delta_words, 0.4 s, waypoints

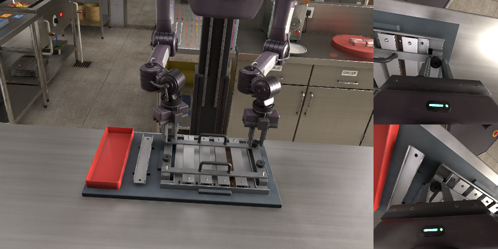R -15 673 1010, 0 100 0, 81 0 59, 28. L 285 673 1005, 0 100 0, 100 0 4, 28. Base. Camera 739, 3 52 85, 100 -7 0

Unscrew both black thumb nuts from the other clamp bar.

R right 1 down 1 cw 53 open 11 L away 1 cw 53 open 11 B500500500
